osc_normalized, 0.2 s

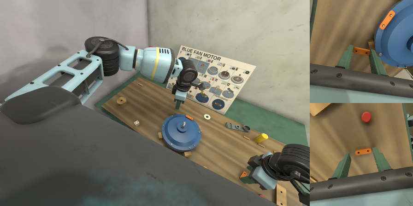R 341 -268 46, -1 0 -100, -92 39 1, 53. L 510 98 107, 0 1 -100, -99 -14 0, 39. Base. Camera 111 35 575, 57 30 -77, 46 -89 0

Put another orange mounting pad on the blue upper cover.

[0.000, 0.000, 0.000, 0.000, 0.000, 0.000, 0.04, -0.278, 0.037, 0.087, 0.009, 0.000, 0.094, 0.36, 0.000, 0.000, 0.000]
